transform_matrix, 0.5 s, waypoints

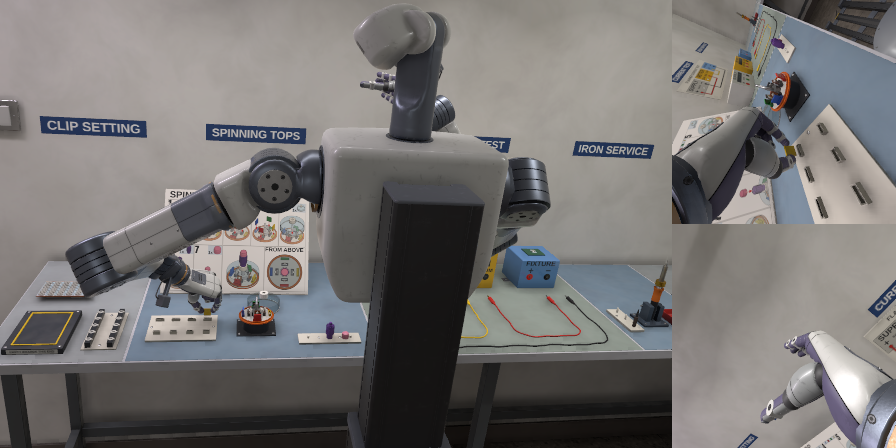R 570 -32 1430, 50 86 11, 86 -51 8, 96, tips 15 -12 123, 21 106 124, 4 106 125, -13 107 122, -28 104 102. L 448 369 842, 45 -3 -89, -4 100 -6, 6, tips 15 -31 125, 15 -61 126, 7 -44 72, -10 -41 64, -21 -39 58. Base. Camera -884 260 1594, 92 -14 -35, -13 -99 8
right matrix: -0.128 0.858 0.497 0.570 -0.058 -0.507 0.860 -0.032 0.990 0.082 0.115 1.430; gripper: 0.096; thumb: 0.015 -0.012 0.123; index: 0.021 0.106 0.124; middle: 0.004 0.106 0.125; ring: -0.013 0.107 0.122; little: -0.028 0.104 0.102
left matrix: -0.891 -0.043 0.452 0.448 -0.065 0.997 -0.033 0.369 -0.450 -0.059 -0.891 0.842; gripper: 0.006; thumb: 0.015 -0.031 0.125; index: 0.015 -0.061 0.126; middle: 0.007 -0.044 0.072; ring: -0.010 -0.041 0.064; little: -0.021 -0.039 0.058
base: 0.000 0.000 0.000

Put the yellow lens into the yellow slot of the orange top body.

right matrix: -0.128 0.858 0.497 0.570 -0.058 -0.507 0.860 -0.032 0.990 0.081 0.115 1.430
left matrix: -0.835 -0.323 0.446 0.444 -0.313 0.945 0.099 0.339 -0.453 -0.057 -0.890 0.882; gripper: 0.000; thumb: 0.015 -0.033 0.125; index: 0.016 -0.059 0.126; middle: 0.007 -0.044 0.071; ring: -0.010 -0.041 0.063
